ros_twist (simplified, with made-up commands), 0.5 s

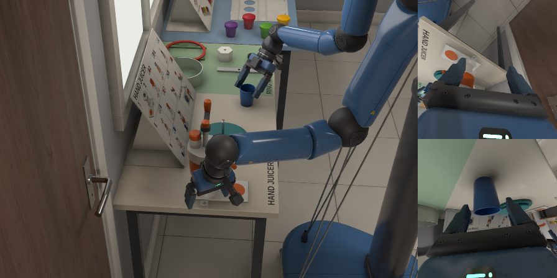R 394 -360 842, 48 43 -77, -67 74 0, 80. L 525 288 943, 15 -30 -94, 89 45 0, 92. Base. Camera 509 1350 1984, 1 -78 -63, -100 -2 1

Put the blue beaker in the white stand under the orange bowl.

right_twist: {linear: {x: -0.001, y: 0.001, z: -0.008}, angular: {x: 0.00, y: 0.00, z: 0.00}}
right_gripper: {position: 0.047}
left_twist: {linear: {x: 0.000, y: 0.000, z: 0.000}, angular: {x: 0.00, y: 0.00, z: 0.00}}
left_gripper: {position: 0.092}
cmd_vel: {linear: {x: 0.000, y: 0.000}, angular: {z: 0.000}}
